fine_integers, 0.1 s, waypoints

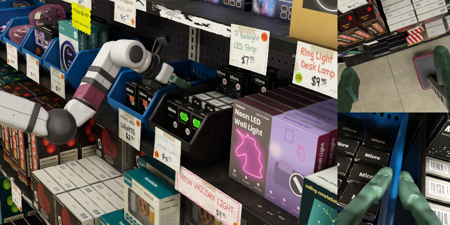R 686 -329 136, 84 3 -54, 3 -100 -1, 7. L 290 283 258, 43 -4 -90, -7 -100 1, 100. Camera -184 -1490 612, 54 76 -36, 82 -57 2
68565,-32899,13621,-27415,-330,-14879,712,28971,28350,25819,30380,-1110,6934,10000

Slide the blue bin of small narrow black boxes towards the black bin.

68150,-32771,15836,-27439,-347,-14847,1300,28883,28462,25817,30373,-1099,6941,10000
